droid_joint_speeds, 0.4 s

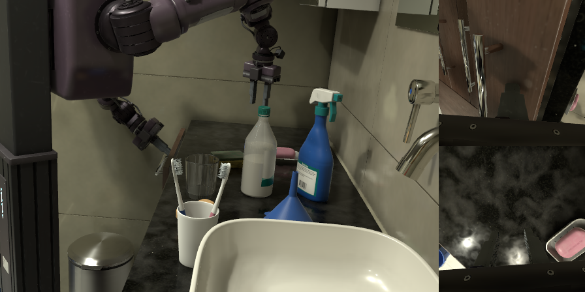R joints 111 13 -118 69 -70 26 -47, 598 -77 290, 6 6 -100, 25 -97 -5, 36. L joints 60 69 -119 108 13 3 -27, 426 168 73, 50 -65 -57, 44 -38 82, 0. Torso joints 730. Base. Camera -473 -1199 604, 61 74 -29, 78 -62 7

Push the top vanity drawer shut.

[0.01, 0.00, 0.01, 0.02, 0.00, -0.01, 0.01, 0.67, 0.03, -0.37, 0.17, -0.23, -0.14, -0.14, 0.20, 1.00, 0.000, 0.000, 0.000, -0.002]
